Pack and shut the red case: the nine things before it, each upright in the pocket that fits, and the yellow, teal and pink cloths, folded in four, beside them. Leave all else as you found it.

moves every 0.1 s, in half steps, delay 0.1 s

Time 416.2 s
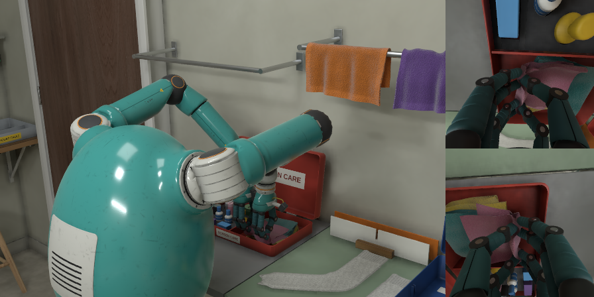C518 R527698651497600503432500426000t500488645i512504645m488502647e554597593 L512697664502600497567500574000t500509644i512496645m488495646e458587679

R499498498t500495501i500511501m500513500 L498498501502500499500t500508502i500490502m500490501
R499498498499500498500t500495501m500511501 L497496499t500508502i500491501
R499492498t500495500i500507500m500508500 L499492498t500507501i500493501m500494501
R499490498t500496500m500504500 L497490499t500504500i500496500m500496500
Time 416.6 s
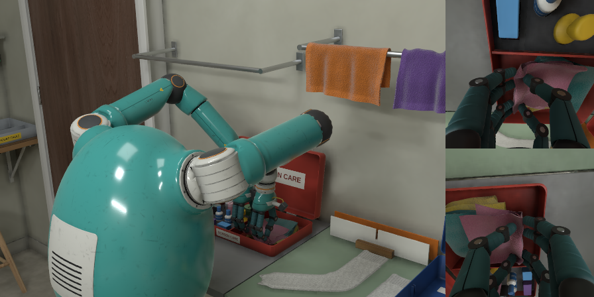C518 R526698650497600502432500426012t500485645i512514647m488514646e554597593 L511696664503600498567499574012t500515646i512486647m488486646e458586679

R499488498t500496500i500504500m500503500e499486498 L497488499t500503500i500497500m500496500
R498486496t500496500m500503500e499484498 L497486499t500503500i500497500m500496500
R499480498e502484495 L497480499t500502500
R501476497t500498500i500502500m500503500e504484494 L500476500t500502500i500498500m500498500
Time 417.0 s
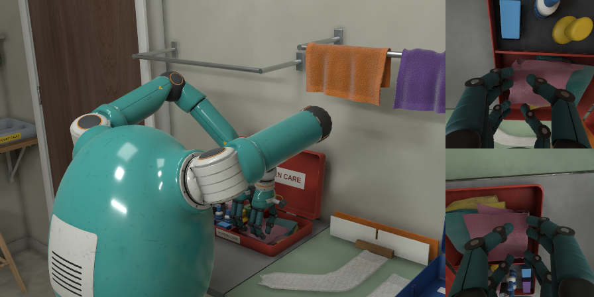C518 R526695650498600502433500426021t500480645i512519647m488518646e554594593 L511694664503600498567500574022t500520646i512481647m488481647e457584679

R501474497e503482492 L500474500
R501476497t500499500i500502500e503484492 L498476501i500499500m500499500
R500480500t500499500e502486495 L498480501t500501500i500499500m500499500
R500488500 L497488499
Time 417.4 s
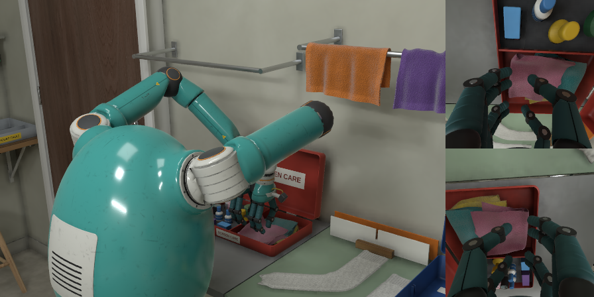C518 R526689649498600502432500426025t500478645i512521647m488521646e554590592 L511688664503600498567499574025t500522646i512479647m488479647e455580679

R502494499
L501496502
hold
hold
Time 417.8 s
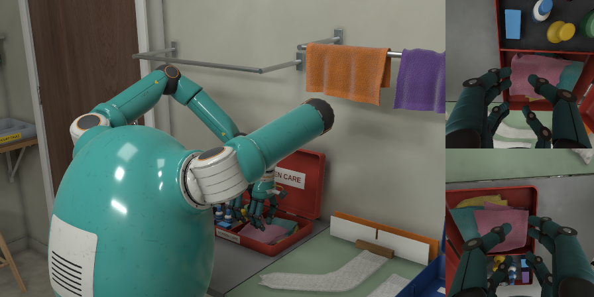C518 R526688649498600502433500426027t500478645i512522647m488521646e554589591 L510687664503600498567500574027t500523646i512479647m488479647e455579679

R502496499 L498496501
R504490496t500499500i500501500m500501500 L496490502t500501500i500499500m500499500
R508480489 L495480503
R510474484t500499500i500501500m500501500 L490474503i500499500m500499500
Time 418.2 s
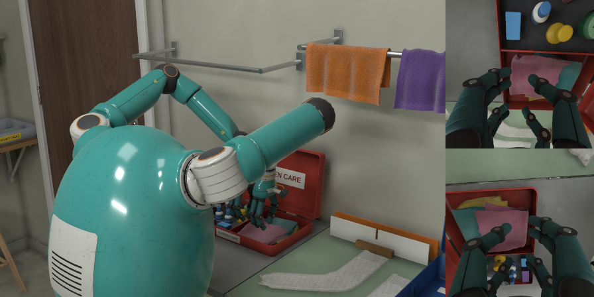C518 R527686649498600502432500426027t500477645i512522647m488522646e555589590 L510685664503600498567500574027t500523646i512478647m488478647e454578679

R513472482t500499500m500501500 L488472504
R512474483 L489472505
R510480488 L493478504498502501500
R505486493501500502500 L495486503
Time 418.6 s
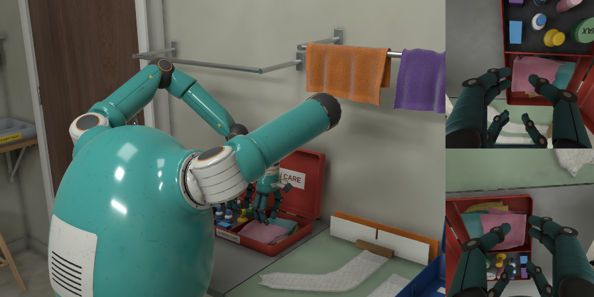C518 R529681645498600502432500426029t500476645i512523647m488523646e558585586 L508680665503600498567500574029t500523646i512478647m488478647e450574680

hold
L500498500
R500500500
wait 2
R503498496 L501496502502504499500t500501500i500499500m500499500
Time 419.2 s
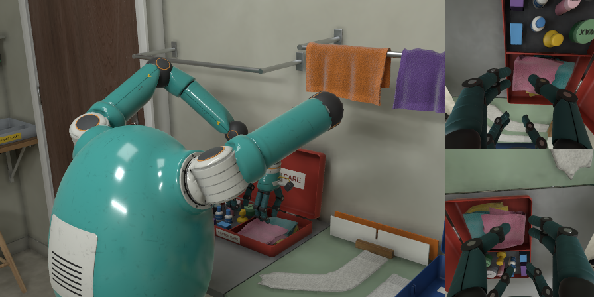C518 R530679644497600502432500426029t500476645i512523647m488523646e559584584 L507678665502600497568500573029t500523646i512478647m488478647e449574681

R503496492499500498500 L499494503506508499500
R504494487e499486494 L500488504510516497500
R504492482 L501482506513524498500t500501500i500499500m500499500
R505490479 L500478509514528497500
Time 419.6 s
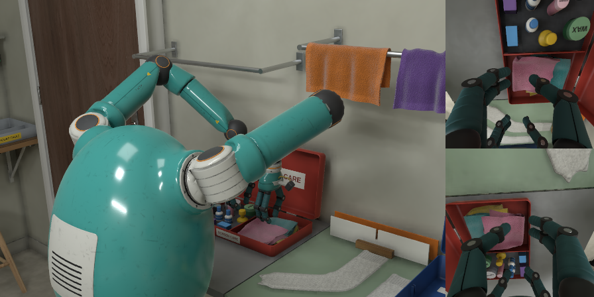C518 R531678642498600502432500426029t500476645i512523647m488523646e559582583 L507676666504600502574496567030t500524646i512477647m488477647e449572680

R506490477499500498500 L498478510516530496500t500501500i500499500m500499500
R507488478 L499478512516530496500e496470484
R505488479497500499500 L499478512517530498500t500501500i500499500m500499500e498472483
R506490477 L501478511517530498500
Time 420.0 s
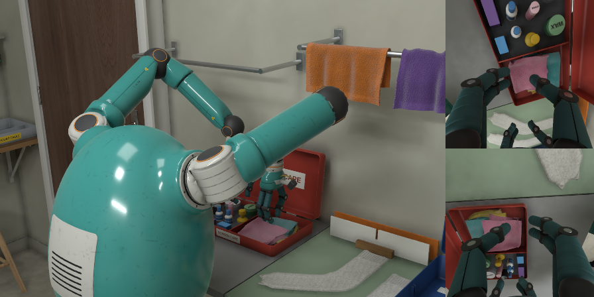C518 R532676638499600502432500426029t500476645i512523647m488523646e560579579 L507671669508599513587487548032t500525646i512476647m488476647e448566677

R506492477 L500480509516530496500t500501500i500499500m500499500
R507490478499500498500 L501478511516530496500
R505488479 L501478511516528496500t500501500i500499500m500499500
R504490478499500498500 L503480510516528496500
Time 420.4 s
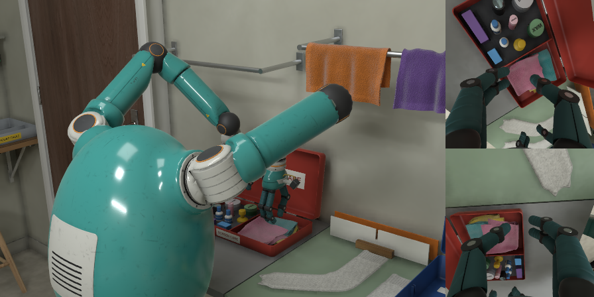C518 R533674633499600501432500426029t500476645i512523647m488523646e562577575 L507667671513597521594481527034t500526646i512475647m488475647e446561675

R506492477 L504480512516530496500
R503492476497500499500 L505478513517530498500
R503490476 L508474516517530498500
R502492477500502500500 L508474516516528496500
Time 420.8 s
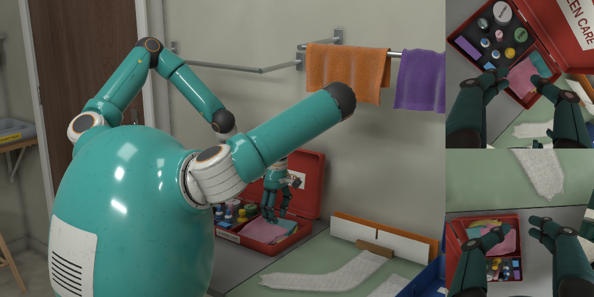C518 R534671627500600500432500426029t500476645i512523647m488523646e563575571 L508662674522593530597477500035t500527646i512475647m488474647e444558674

R504492478500504500500e502486481 L509472518516528496500e475498513
R503492476500504500500 L512474519516530496500
R502494477500504500500 L513474521516530496500
R502494477500504500500 L514474520516530496500
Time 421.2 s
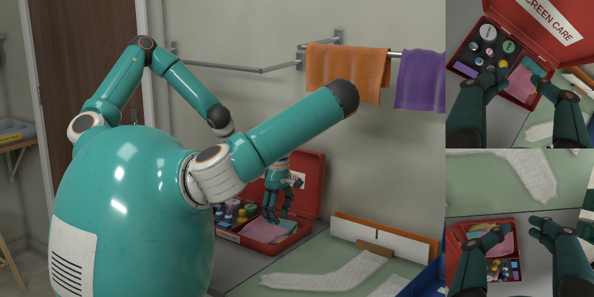C518 R535670622500600500430500428029t500476645i512523647m488523646e564572566 L511656678532588535594476475035t500527646i512475647m488474647e439556675

R501494475500504500500 L516474519517528498500
R501494475500504500500 L514476518516528496500e478498509
R502494477500504500500 L514474520516530496500e471508519
R501494475498504501500 L513474521516530496500e471510519
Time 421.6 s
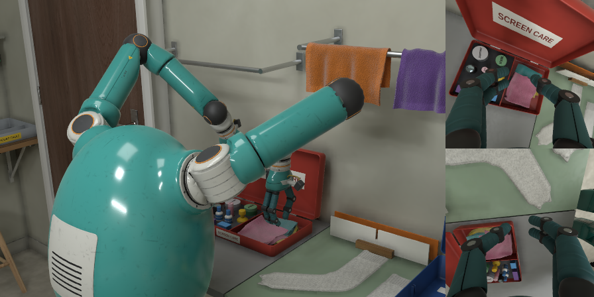C518 R535668617500600500428500430029t500476645i512523647m488523646e565571561 L514650682542583537585478453035t500527646i512475647m488474647e435555676

R501494475498504501500 L513474521516528496500
R501494475500504500500 L514474520516530496500
R503494474500504500500 L516476519519530497500e477506512
R501496475500504500500 L515478521516528496500e473514518
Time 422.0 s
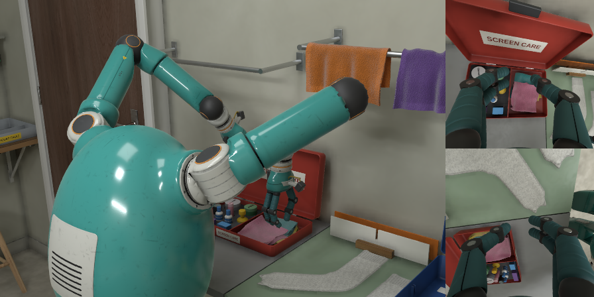C518 R536667611500600500426500432029t500476645i512523647m488523646e566570556 L518644687552577536571484432035t500527646i512475647m488474647e429556679

R502494477499504498500 L516478523516528496500e475514517
R502496477499504498500 L519480524516530496500e482506509
R501494475500504500500 L521476523516530496500e484500504
R501494475500504500500 L523476524516530496500e486506507
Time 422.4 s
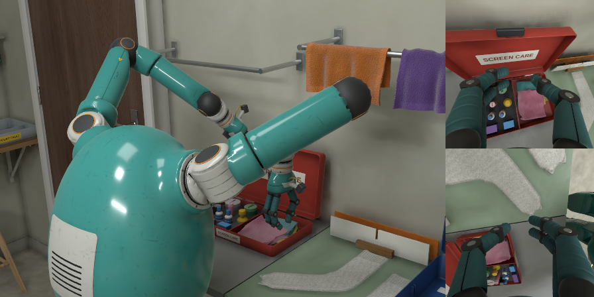C518 R536666606501600500424500435029t500476645i512523647m488523646e566569551 L522639692562572532554491416035t500527646i512475647m488474647e424558682

R501494475500504500500 L528480528517530498500e488514513
R502496477498504501500 L530484532517528498500
R502492477500504500500 L531480531516528496500e501510506
R501496475500504500500 L530484528514528497500e504508504
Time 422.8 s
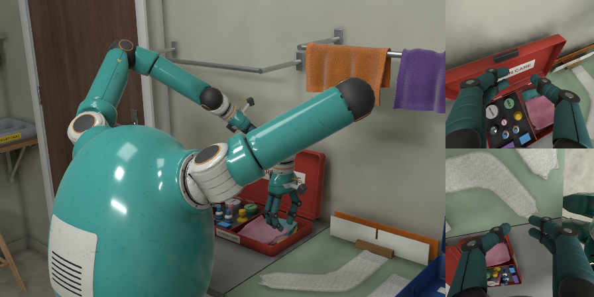C518 R536665601500600500422500437029t500476645i512523647m488523646e567568545 L529635698570567527534502406035t500527646i512475647m488474647e422560684

R502496477 L526484525514528497500e506508504
R501496484500502500500 L521486519512522496500e505504502
R502498490 L513492513508512498500e505504502
R502500495 L506500508504506500500
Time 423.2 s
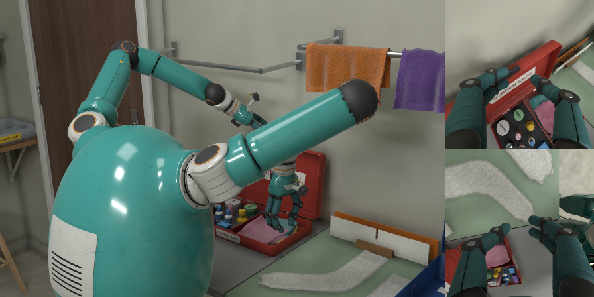C518 R536664596500600500421500439029t500476645i512523647m488523646e567568540 L534632702575563519517510402035t500527646i512475647m488474647e424561684

hold
hold
hold
hold
L504500503
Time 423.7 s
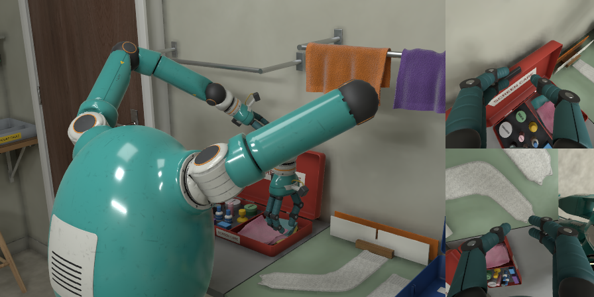C518 R537664596500600500421500439029t500476645i512523647m488523646e567568539 L534631703576563519516511402035t500527646i512475647m488474647e424561684

L505500506e503510505
L509502513e504514507
L512504519e508516507
L517504520e511518508
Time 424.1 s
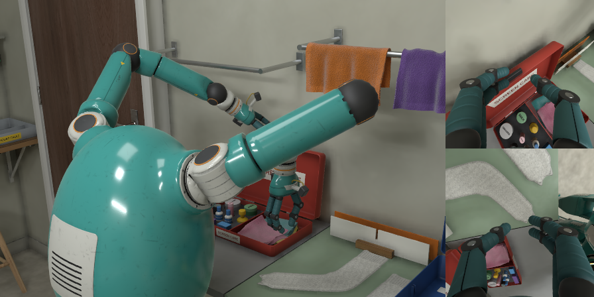C518 R537663596500600500421500439029t500476645i512523647m488523646e567568539 L535632704576563519516511402035t500527646i512475647m488474647e425563685

L516506523e512522510
L515504521e508524512
L514500520e505524511
L510504515e506520508
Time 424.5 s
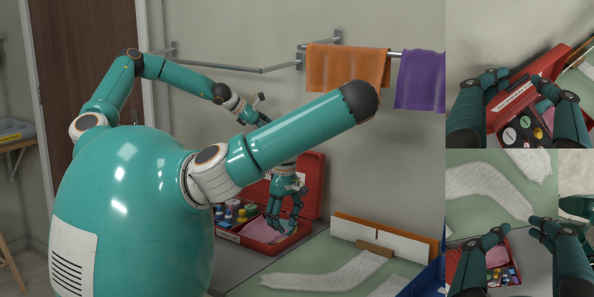C518 R537664596500600500421500439029t500476645i512523647m488523646e567568539 L539633709575563519516511402035t500527646i512475647m488474647e427567687

L507500510e505508502
L503502505
L501502502
hold
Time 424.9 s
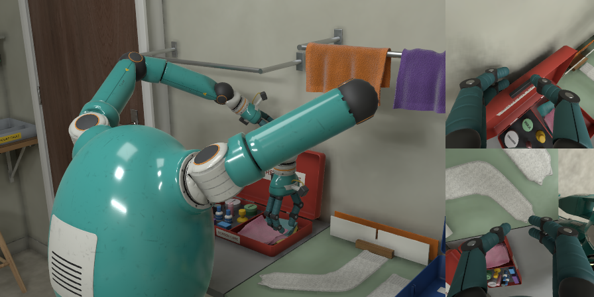C518 R537664596500600500421500439029t500476645i512523647m488523646e567567539 L541633711576563519515511402035t500527646i512475647m488474647e428570688

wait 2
L500502500
L502506499
L502510499
L500510500
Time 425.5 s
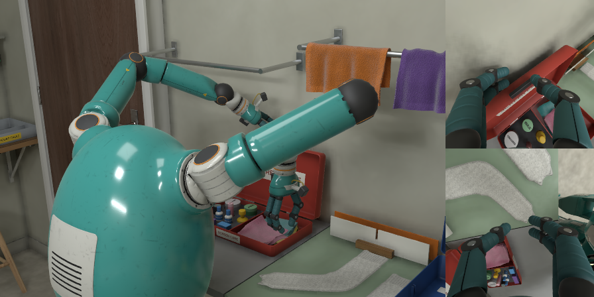C518 R537664596500600500421500439029t500476645i512523647m488523646e567567539 L541633711576563519516511402035t500527646i512475647m488474647e428570688

L500510500
L502510499
L502510499
L500508500
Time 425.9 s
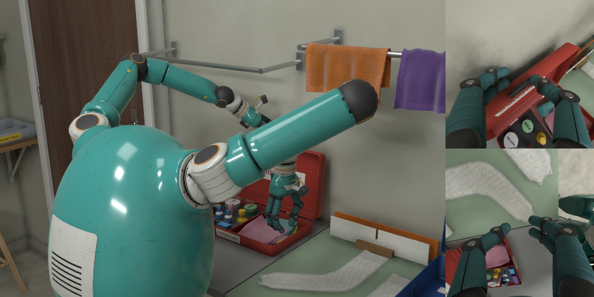C518 R537664596500600500421500439029t500476645i512523647m488523646e567567539 L541636711576563519515511402035t500527646i512475647m488474647e429571688

L499508498
L499508498
L499510498
L497510499
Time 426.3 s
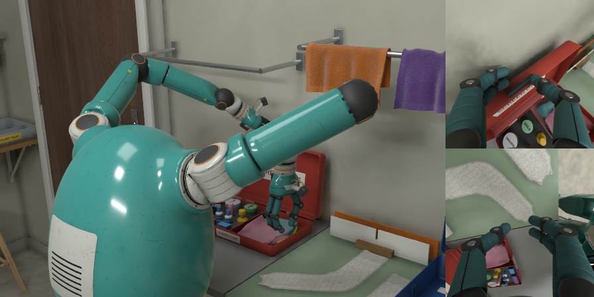C518 R537664596500600500421500439029t500476645i512523647m488523646e567567539 L541637711576562519516511402035t500527646i512475647m488474647e430571688

L501498502t500500499
hold
hold
hold
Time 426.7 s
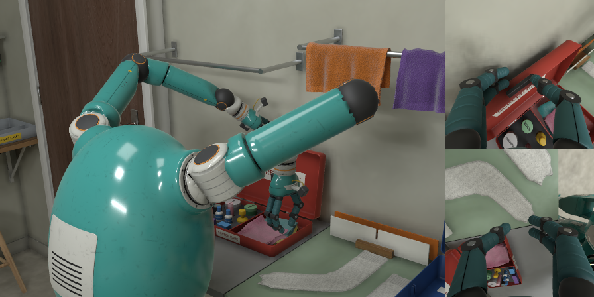C518 R537664596500600500421500439029t500476645i512523647m488523646e567568539 L541638711576563519515511402036t500527645i512475647m488474647e430571688

hold
hold
L500498500
L500494500
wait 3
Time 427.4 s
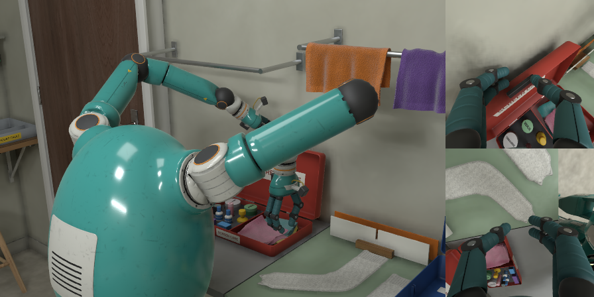C518 R537664596500600500421500439029t500476645i512523647m488523646e567567539 L541637711576563519515511402035t500527645i512475647m488474647e429571688

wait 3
L498500501
L497502499
L496502497
L497502499
L498504501
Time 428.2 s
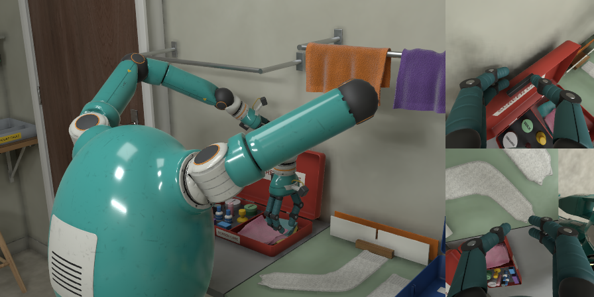C518 R537664596500600500421500439029t500476645i512523647m488523646e567568539 L541637711576563519516511402035t500527645i512475647m488474647e429571688

L500508500
L499508498
L499506498
L500506500
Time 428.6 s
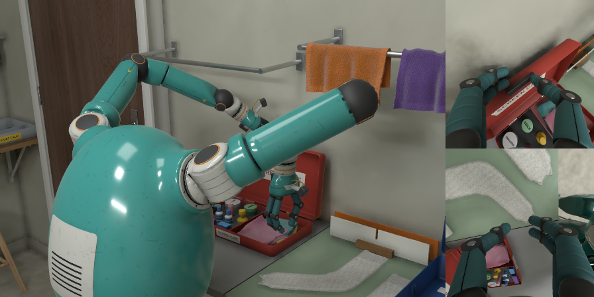C518 R537664596500600500421500439029t500476645i512523647m488523646e567568539 L540638711576563519516511402035t500527645i512475647m488474647e429571688

hold
L500502500
hold
hold
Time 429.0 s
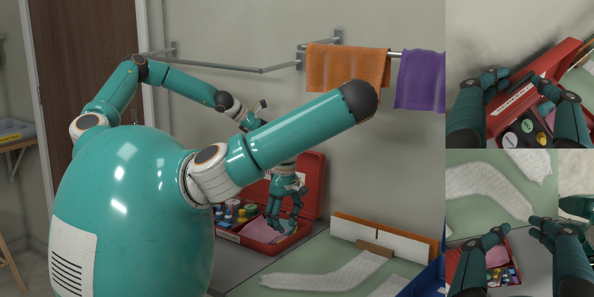C518 R537664596500600500421500439029t500476645i512523647m488523646e567567539 L540639711576563519516511402035t500527645i512475647m488474647e429572688

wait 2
L499500498
L498500496
L495500494503500501500
L491500491
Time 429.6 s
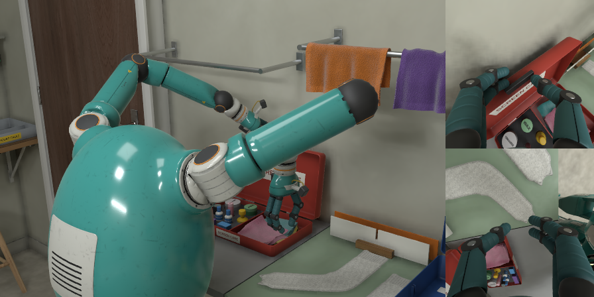C518 R537664596500600500421500439029t500476645i512523647m488523646e567567539 L540639710576563519516511402035t500527645i512475647m488474647e429571688

L489498488504500500500
L488498486504500500500e487496502
L487498484505500502500m500500499e487496502
L486498485505500502500e484500504
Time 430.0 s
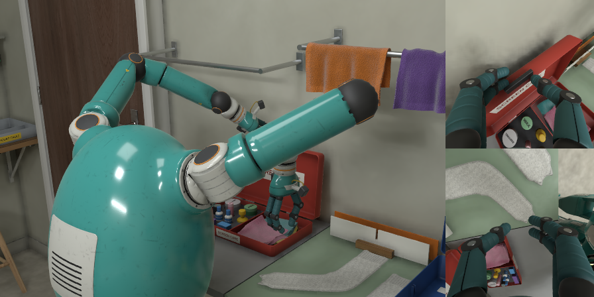C518 R537664596500600500421500439029t500476645i512523647m488523646e567568539 L538639708576562521515514402036t500527645i512475647m488474647e427571689

L487498487504500500500e485504505
L488500486504500500500e485506505
L487504487504500500500e488508506
L488498486506500499500
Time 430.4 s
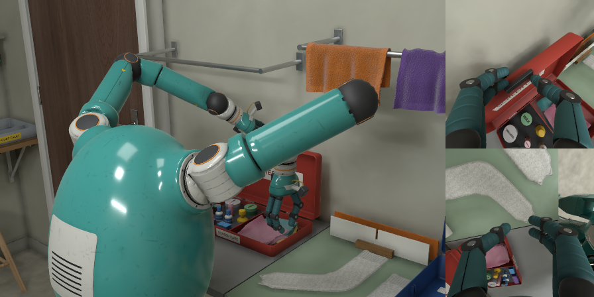C518 R537664596500600500421500439029t500476645i512523647m488523646e567568539 L535639705575562523515518403036t500527645i512475647m488474646e424571690

L488502486
L488498486504498500500
L487500484504500500500m500501500
L487502487504500500500
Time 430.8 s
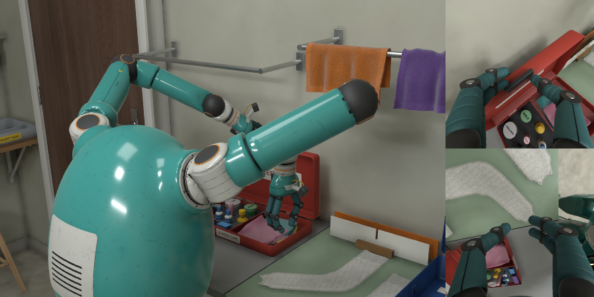C518 R537664596500600500421500439029t500476645i512523647m488523646e567568539 L532639702575561526516522404036t500527645i512475647m488474646e421572691

L489500488504500500500
L490500489504500500500
L494500492504500498500
L496502496
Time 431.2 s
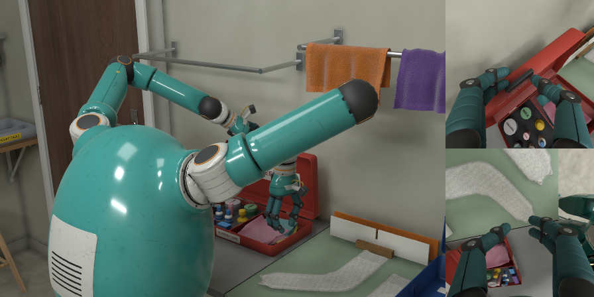C518 R537664596500600500421500439029t500476645i512523647m488523646e567568539 L530639699575560528515525404036t500527645i512475647m488474646e419573691

hold
hold
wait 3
L499500498
L497500495503500501500
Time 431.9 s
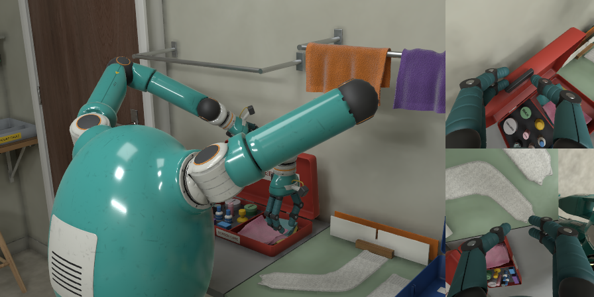C518 R537664596500600500421500439029t500476645i512523647m488523646e567568539 L529639698576559528516526405035t500527645i512475647m488474646e418574692

L494500492
L490500489504500500500
L487504487505498502500
L486504485505498502500
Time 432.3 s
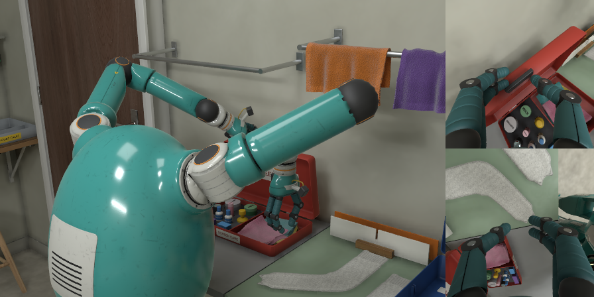C518 R537664596500600500421500439029t500476645i512523647m488523646e567568539 L528639696575559530516528405035t500527645i512475647m488474646e417574692

L486504482504498500500
L485506483506500499500
L485506483507500501500
L486506482505498502500
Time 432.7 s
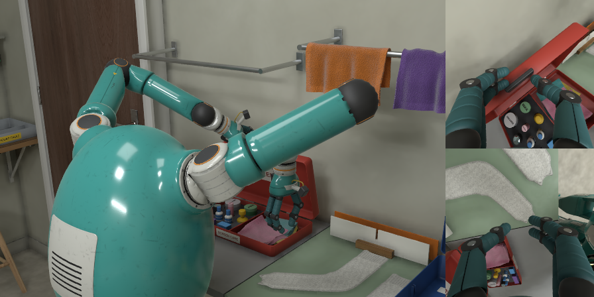C518 R537664596500600500421500439029t500476645i512523647m488523646e567568539 L525640693575558533516532407035t500527645i512475647m488474646e416575693

L487506484504498500500e502496499
L487506484504498500500e502498499
L485506483506498499500
L485508483506500499500
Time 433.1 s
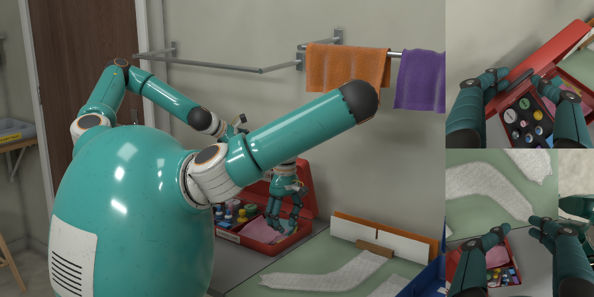C518 R537663596500600500421500439029t500476645i512523647m488523646e567568539 L522641689574556537518536409035t500527645i512475647m488474646e416576693

L486512485504500500500
L488508486506498499500
L488506486506498499500
L491506487504498500500
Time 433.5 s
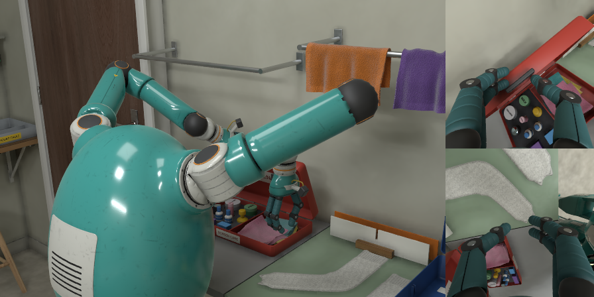C518 R537664596500600500421500439029t500476645i512523647m488523646e567568539 L519643686574554539518540410035t500527645i512475647m488474646e416577693

L494504492
L497504495
hold
hold
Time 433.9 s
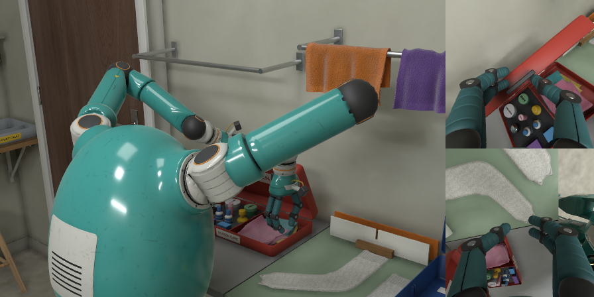C518 R537664596500600500421500439029t500476645i512523647m488523646e567567539 L517644684574554541519542411035t500527645i512475647m488474646e417578693

hold
hold
L498500501502500499500
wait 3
L500500500501502502500t500501500i500499499m500499500
